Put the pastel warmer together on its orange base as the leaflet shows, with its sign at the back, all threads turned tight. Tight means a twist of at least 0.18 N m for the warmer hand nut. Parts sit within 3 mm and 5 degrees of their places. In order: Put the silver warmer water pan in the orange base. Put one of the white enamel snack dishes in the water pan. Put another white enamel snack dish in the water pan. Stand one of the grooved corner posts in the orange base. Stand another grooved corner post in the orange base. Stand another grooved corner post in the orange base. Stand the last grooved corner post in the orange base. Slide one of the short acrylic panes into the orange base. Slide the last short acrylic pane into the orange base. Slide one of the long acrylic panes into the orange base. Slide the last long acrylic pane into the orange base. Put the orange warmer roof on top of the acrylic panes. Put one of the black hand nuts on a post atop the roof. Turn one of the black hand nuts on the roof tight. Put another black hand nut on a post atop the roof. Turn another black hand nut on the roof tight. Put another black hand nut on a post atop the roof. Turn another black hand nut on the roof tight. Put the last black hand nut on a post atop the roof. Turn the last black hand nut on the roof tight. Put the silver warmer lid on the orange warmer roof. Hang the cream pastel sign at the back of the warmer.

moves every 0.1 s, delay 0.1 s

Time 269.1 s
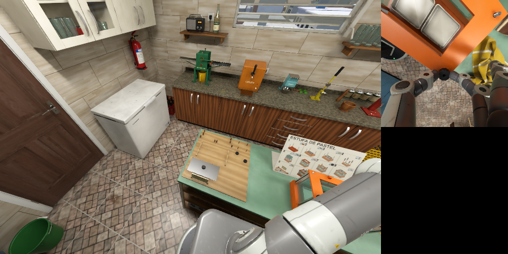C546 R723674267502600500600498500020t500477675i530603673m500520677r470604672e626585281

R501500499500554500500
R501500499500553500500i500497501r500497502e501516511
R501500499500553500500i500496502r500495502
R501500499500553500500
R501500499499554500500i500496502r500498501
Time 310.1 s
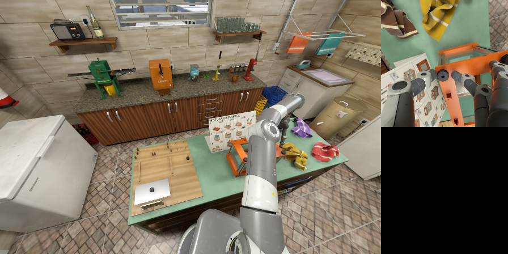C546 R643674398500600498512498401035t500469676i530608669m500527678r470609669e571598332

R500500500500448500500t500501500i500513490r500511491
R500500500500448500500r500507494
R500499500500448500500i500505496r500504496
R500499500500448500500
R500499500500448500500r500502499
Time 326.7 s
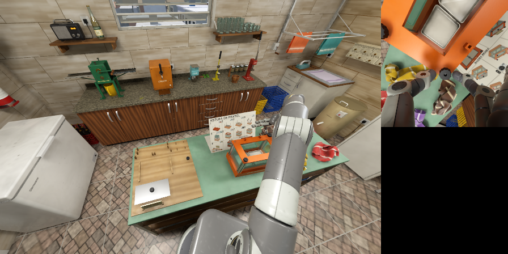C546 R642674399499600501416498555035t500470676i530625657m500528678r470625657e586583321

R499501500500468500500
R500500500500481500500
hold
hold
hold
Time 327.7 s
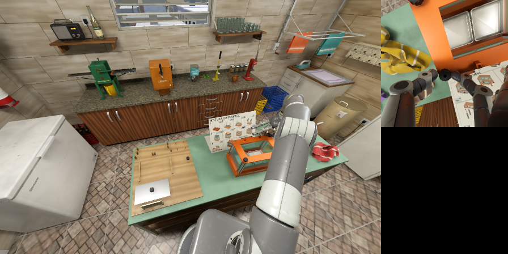C546 R642675399498600500401498517024t500475675i530624658m500522677r470624658e587584320

R501500500500508500500t500503499m500495499
R500500500500517500500t500513495i500497503m500479491r500497502
R500500500500525500500t500521490i500493505m500466482r500494505
R501500501500536500500t500524489i500490508m500464480r500491507
R501499501500546500500t500524490m500463481r500493506
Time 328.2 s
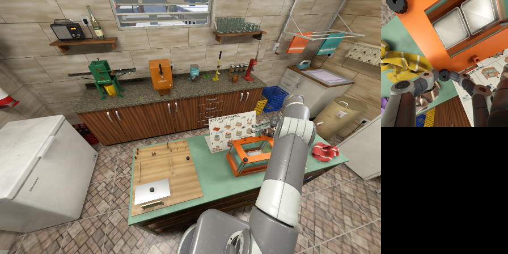C546 R642675399498600501412498547019t500477675i530619662m500519677r470617664e586584321

R501499501500550500500i500492506r500495504
R501499501500550500500i500492505r500497502
R502499500500551500500i500492505e488502507
R502499500500552499500i500492505r500498501
R502499500500552499500i500492505r500498501
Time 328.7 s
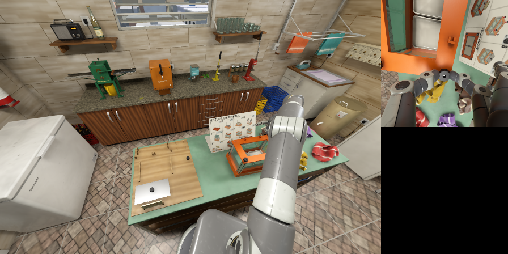C546 R642675399499600502488498599018t500478675i530607670m500519677r470609670e580584324

R502499500500552500500i500492504r500497502
R503499499500553500500r500495503
R503499499500552500500
R503499499500553500500i500496502r500498501
R502499498500553499500r500498501
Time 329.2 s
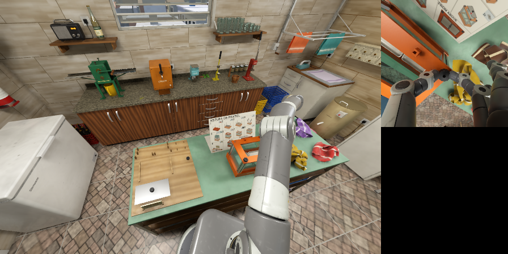C546 R642675399501600502577498563018t500477675i530598675m500519677r470604673e576587327

R502499498500552499500e490509508
R502499498500553500500
R502499498500553500500r500498501
R502499497500553500500
R501500497499553499500
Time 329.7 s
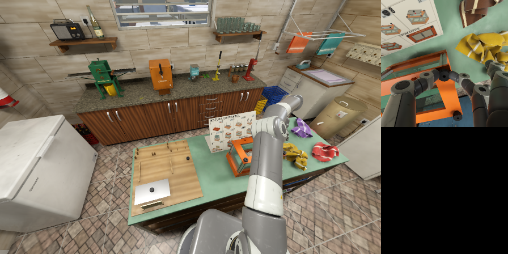C546 R642675399502600500595499469018t500477675i530595676m500519677r470602674e572593330

R501500497499553499500r500498501
R501500497500553500500
R499500497500554500500e496513505
R497499497500553500500
R496500498500550500500
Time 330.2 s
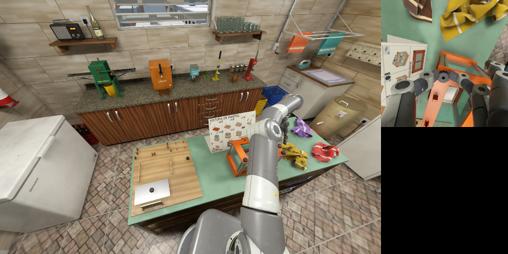C546 R643676399501600498524498403017t500477675i530595677m500517677r470600674e570599332

R497499499500547501500
R499500499500542501500
R499500500500536500500
R496500501500530500500
R495500502500525501500e498507501
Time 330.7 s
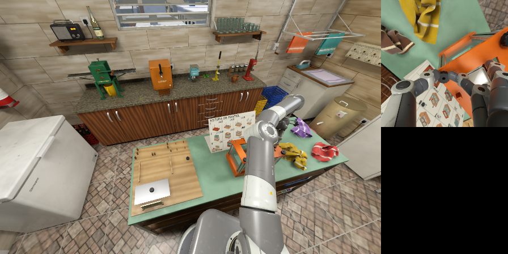C546 R643675398500600498448498415014t500479675i530595677m500517676r470600674e570603334

R495500503500520501500e499509502
R493500505500515501500m500467483r500499500e499505501
R492499506500509500500
R491499508m500474487r500498500
R492499506501499501500t500515494i500499500m500482491r500497501
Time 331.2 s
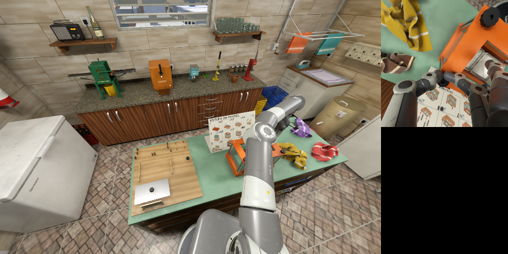C546 R643676398500600497425498434000t500485673i530595677m500507673r470599675e569605334

Rt500512496m500487494r500496502
Rt500510497m500490496
R498500501500500500500t500508498m500493498
Rm500493497r500499500
Rt500510496m500491496
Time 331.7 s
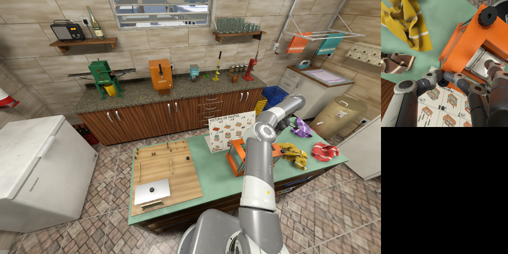C546 R644675397499600498424498435000t500485674i530594677m500508675r470595677e570605334

Rm500490496
R499500500500500500500
hold
Rt500510497
Rt500508498m500490496
hold
R500500500500500500500t500508497
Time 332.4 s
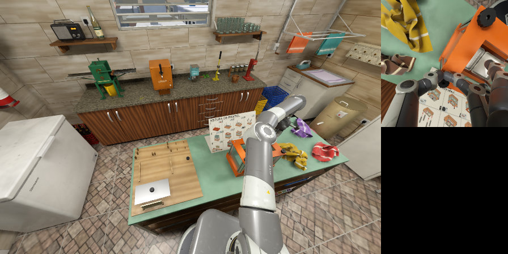C546 R644675397500600498424498436000t500487674i530594677m500506675r470594676e570605334

Rm500489495
Rt500505497m500493496
hold
R498500501t500504497i500502499m500494496r500501500
R494501504500498501500t500497499i500511495m500503499r500511495
R491501507501495501500t500486501i500520489m500517503r500517491
R491500507501491501500t500481502m500523504r500525484
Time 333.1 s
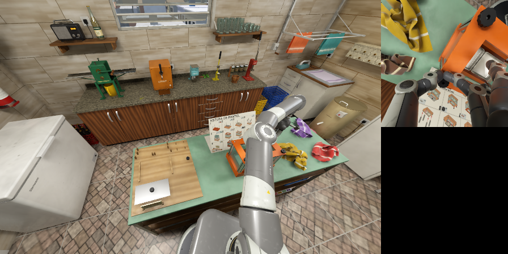C546 R643675398499600498425498433004t500483674i530603672m500510674r470603672e569605334

R491499507500486501500t500483502i500518488m500522504r500521485
R493498505500477501500t500488501i500515489m500513502r500515489
R496498503501471501500t500494501m500504501
R499498500501473501500t500499500
R499499500500479500500t500502500m500498500
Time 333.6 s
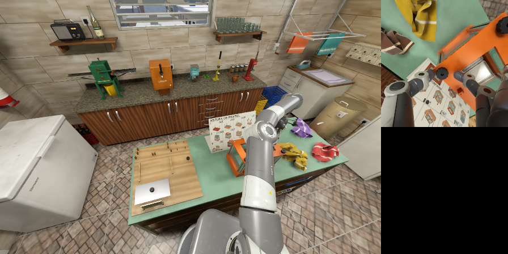C546 R640675400498600498459498409041t500466676i530624658m500530678r470624658e570602333

R499499500500485500500t500503500
R500499500500490500500t500503500m500498500
Rr500502498
hold
Rt500501500
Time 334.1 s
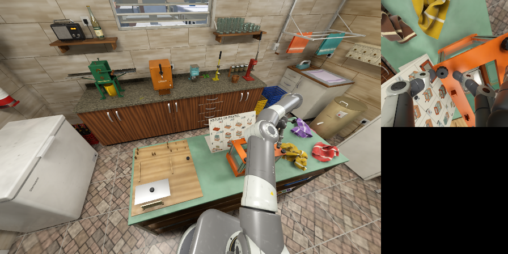C546 R640674400499600498474498403036t500469676i530625657m500528678r470623659e570601333

hold
R501500500
R503500501500500499500
R504500502
hold
hold
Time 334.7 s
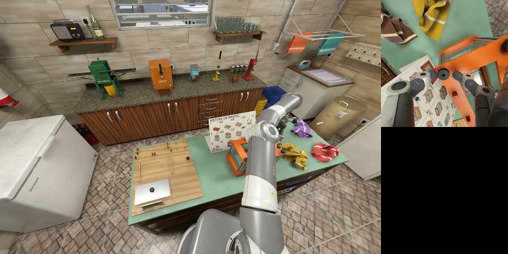C546 R642674401499600498474498403035t500470676i530625657m500528678r470623659e572602333

hold
hold
hold
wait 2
R499500501t500505500m500493500r500502498
R500501501t500511500m500488500
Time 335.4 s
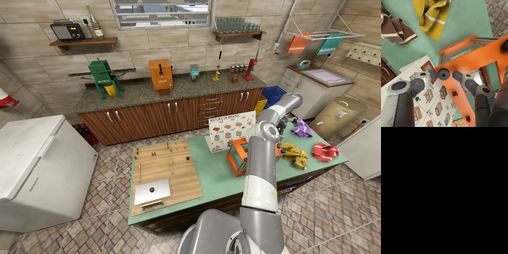C546 R641674401499600498474498403034t500470676i530625657m500527678r470623659e572602333

Rt500502500m500496499
R500501500t500511497i500496504m500484494r500499500
R500501500500503500500t500519492i500493506m500471486r500497503
R500500500500508500500t500526489i500493506m500462480r500494505
R500500500500516500500i500492506r500493505
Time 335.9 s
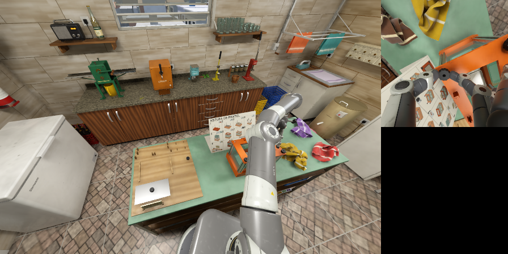C546 R641675401499600498469498405019t500477675i530619662m500520677r470618663e572602333

R499500500500522500500i500492506r500492506
R499499500500525500500i500492506m500463481r500493505
R500500500500524500500i500492505r500492505
R501500499500515500500i500492505r500495503
Ri500492505m500465482r500496503
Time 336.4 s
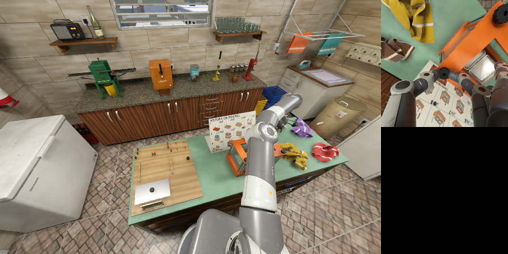C546 R641675401498600498435498424017t500478675i530607670m500518677r470606671e571604333

Ri500492505r500495502
Rr500497502
R501499499500502500500r500499500
R501499499500507500500i500499500r500497501e497503500
R501500499500513499500t500524489r500498501
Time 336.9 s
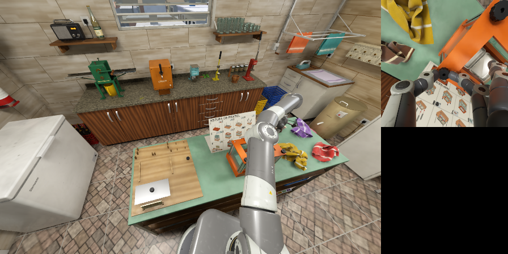C546 R641675401498600498432498427017t500478675i530600675m500518677r470603673e571604333

R501500500500516500500i500499500r500496502
R501500500500516500500i500497501r500496502
R501500500500510500500
Ri500496501
hold
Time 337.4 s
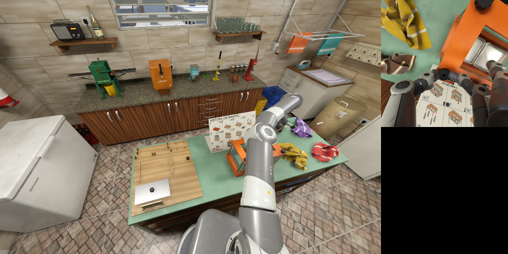C546 R641675401498600498419498442018t500478675i530595676m500519677r470597675e571606334

Rr500498501
Rt500518493m500472488
R500500500501500500500t500506498m500490497r500499500
R500500500501499500500t500499500i500501500m500501500r500501499
R500500500500497500500t500498500m500502500
R500500500500495500500t500497500m500503500
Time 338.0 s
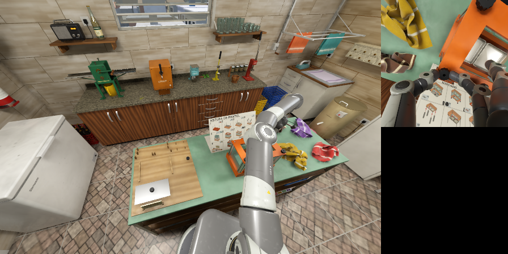C546 R641675401498600499421498439022t500476675i530595676m500521678r470597675e571605334

Rt500496500m500503500r500501500
R500500500t500494500i500514493m500506500r500513493
Rt500496500i500517491r500517490
Ri500517490r500519487
R500498500i500515489r500515489
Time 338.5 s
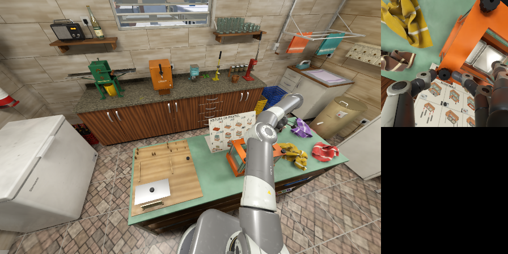C546 R641675401498600499422498437033t500471675i530611668m500527678r470612667e571605334

R498488499500499500500t500499501i500513490r500511491
R495478499500497500500i500510492r500507494
R486477498500491500500r500504497
R476483497500485500500m500501500
R462492496499477499500i500501499r500501499
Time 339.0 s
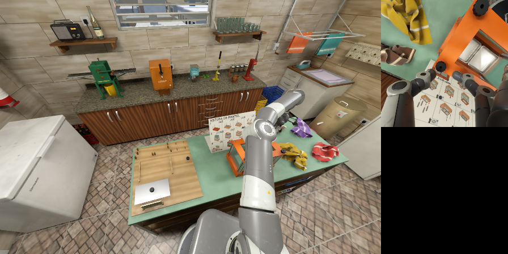C546 R635666400498600500431499427035t500470676i530624658m500528678r470625657e564598334

R453498494499471499500i500501499e448480502
R448501493499468500500e447481498
R447501493499467500500
R447501493499466500500
R447501493498466500500
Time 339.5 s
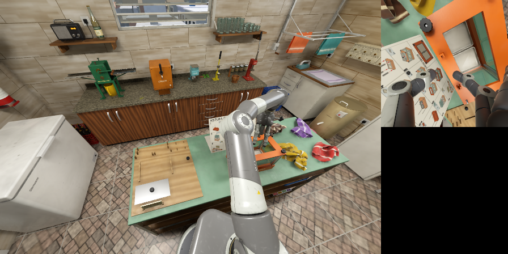C546 R608666397500600499485499401036t500470676i530625657m500529678r470624657e536585331

R447501493498467500500
R447502493499467500500
R447502493499466500500
R448502493499467500500e469482481
R448503493499468500500
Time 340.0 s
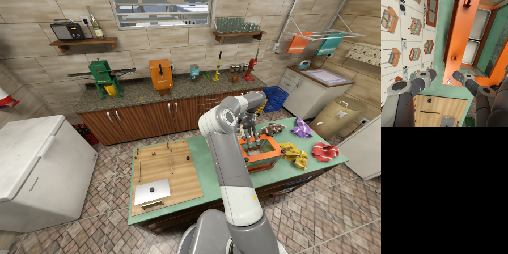C546 R580667393502600499547498412036t500470676i530625657m500529678r470624657e517573321

R448504493499468500500
R448505493499467500500
R448506493500467501500
R449507494500468501500
R450509493499469500500
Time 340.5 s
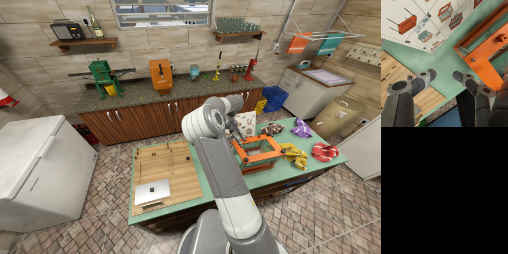C546 R551671389502600500590498457036t500470676i530625657m500529678r470624657e505564309

R450514493499469500500
R451518494500470500500
R455524494500472500500e486502492
R458528494500473501500e487506496
R458531494500474501500
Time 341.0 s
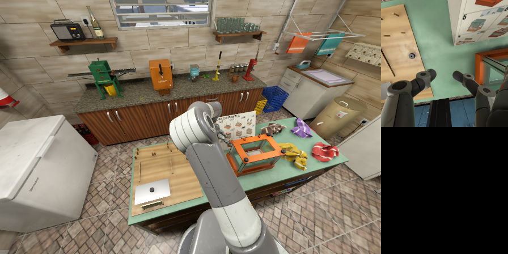C546 R525682385502600500599498513036t500470676i530625657m500529678r470624657e498563304

R459531494500475500500
R461533494500475500500
R463535495500476501500
R466538495500479501500
R468539496501481501500
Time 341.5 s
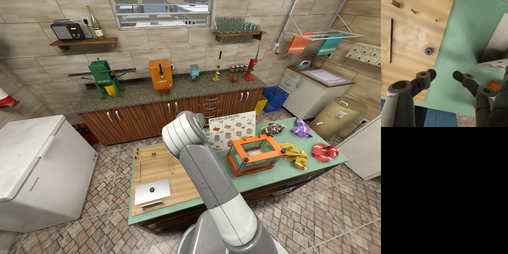C546 R504701382502600500583498556036t500470676i530625657m500529678r470624657e492570305

R472537496501482500500
R477532497501485500500
R483525498501489501500
R489518499500493501500
R495509499
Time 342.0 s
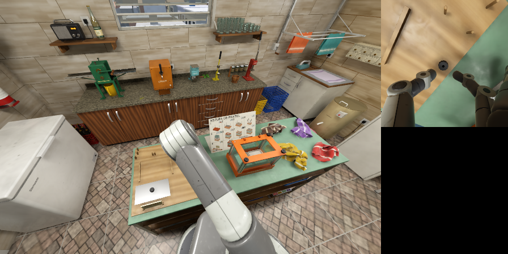C546 R492717380502600501566498575036t500470676i530625657m500529678r470624657e489579309

hold
hold
hold
R500500500
R500505500
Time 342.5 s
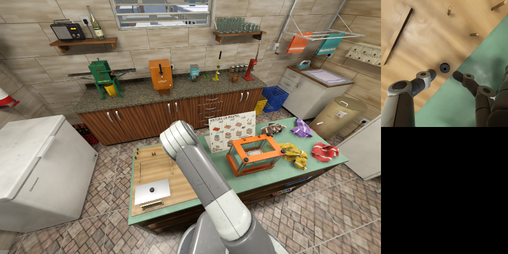C546 R492718380501600501566498575036t500470676i530625657m500529678r470624657e489580309

R501514501501500500500
R501518501
R501517500
R501511500
hold
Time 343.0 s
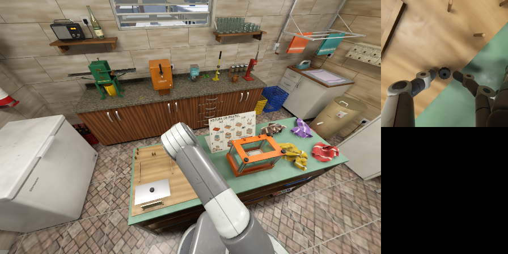C546 R492726381501600502566498575036t500470676i530625657m500529678r470624657e489585312

hold
hold
Rt500509500m500492500
R500500500t500512500m500489500
Rt500507500m500489500
Rt500504499i500499501m500496499r500499501
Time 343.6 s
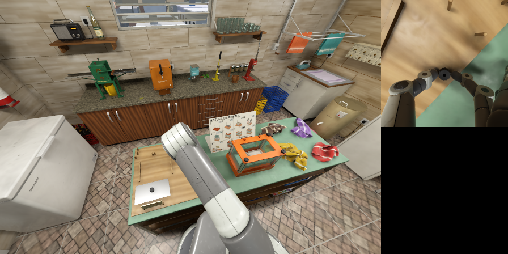C546 R492726381501600502566498575022t500477676i530625657m500522678r470624657e489585312

R500500500t500507497i500494505m500490496r500496503
Rt500511495i500493506m500484493r500493505
Rt500511496i500493506r500492506
Rt500512496i500492506m500483494r500492506
Ri500492506r500493505
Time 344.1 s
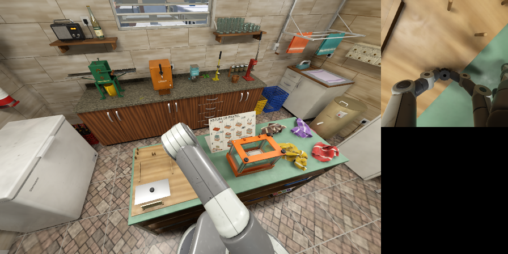C546 R492726381501600502566498575019t500478675i530618663m500520677r470617662e489585312

Ri500492506r500493505
Ri500492505r500493505
Ri500492505r500493504
Ri500493504r500493504
Ri500493504r500493504
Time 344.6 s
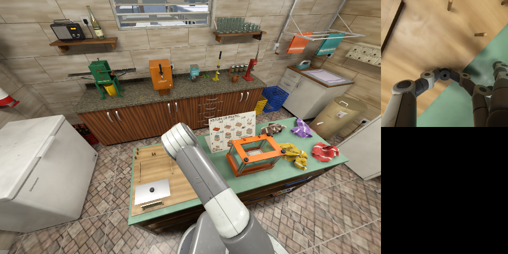C546 R492726381501600502566498575019t500479675i530606671m500521678r470607669e489585312

R501500499
Ri500495502r500495503
Rr500495503
Ri500497501r500495503
R500498500500499500500i500496502r500495503
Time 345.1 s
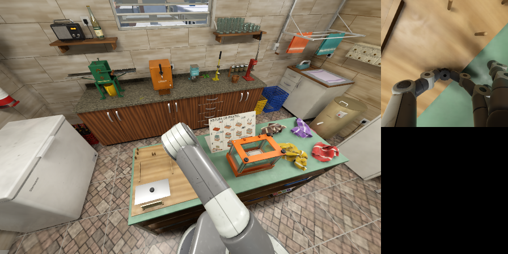C546 R492726381501600502566498575019t500479675i530598675m500521678r470599674e489585312

R503490500500497500500
R508481500500492500500e505486496
R520476501500480500500
R531474502500468500500
R539472502500462500500
